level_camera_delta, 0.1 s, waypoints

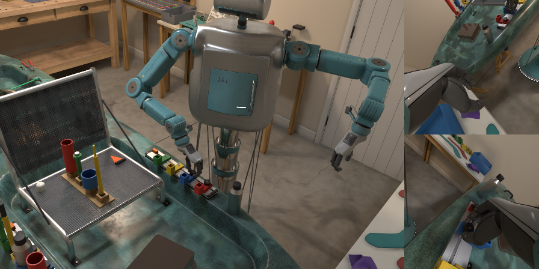R 30 1036 1260, 0 100 1, 70 0 -72, 20, tips 14 27 124, 25 61 126, 6 63 125. L 567 818 1092, 25 95 19, 75 -31 58, 40, tips 15 -19 124, 24 -74 125, 6 -74 126. Base. Camera 1066, 4 55 83, 100 -6 0

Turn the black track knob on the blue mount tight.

R499499499499560500485t502512497i498493498m500492497 L500500500500501500499t501500500i500500500m500501500 B500500500
